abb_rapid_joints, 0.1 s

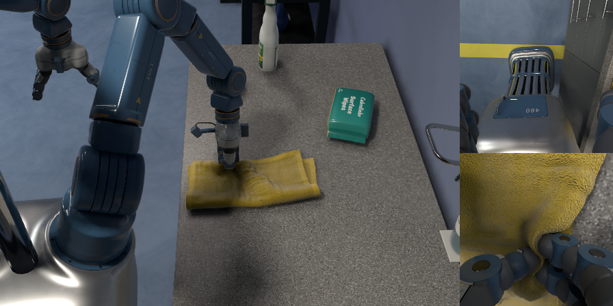R joints -2 48 -50 108 14 40 -43, 317 -414 35, -31 1 -95, 95 -4 -31, 0, tips 0 -11 112, 16 10 114, -15 10 114. L joints -49 31 -13 104 -11 58 134, 373 -64 260, 0 0 -100, 0 -100 0, 115, tips 0 72 116, 15 -71 117, -15 -71 117. Torso joints 287. Camera -643 -330 1036, 70 -6 -71, -10 -100 -1
T_ROB_R: MoveAbsJ [-1.8,48.2,-50.2,108.4,13.9,40.1,-43.5], vmax, fine, tool0;
T_ROB_R: g_MoveTo 0.0;
T_ROB_R: Set_thumb [0.0,-10.6,112.2];
T_ROB_R: Set_index [15.7,10.5,113.7];
T_ROB_R: Set_middle [-15.5,10.1,114.4];
T_ROB_L: MoveAbsJ [-49.5,31.5,-13.1,104.2,-10.6,57.9,134.2], vmax, fine, tool0;
T_ROB_L: g_MoveTo 114.6;
T_ROB_L: Set_thumb [0.0,72.0,115.6];
T_ROB_L: Set_index [15.2,-70.6,117.3];
T_ROB_L: Set_middle [-15.2,-70.6,117.3];
Set_torso [287.4];

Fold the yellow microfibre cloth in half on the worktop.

T_ROB_R: MoveAbsJ [-1.7,48.4,-50.1,107.9,13.9,40.4,-43.3], vmax, fine, tool0;
T_ROB_R: g_MoveTo 16.6;
T_ROB_R: Set_thumb [0.0,-24.6,115.2];
T_ROB_R: Set_index [14.7,23.5,116.7];
T_ROB_R: Set_middle [-15.4,23.1,117.4];
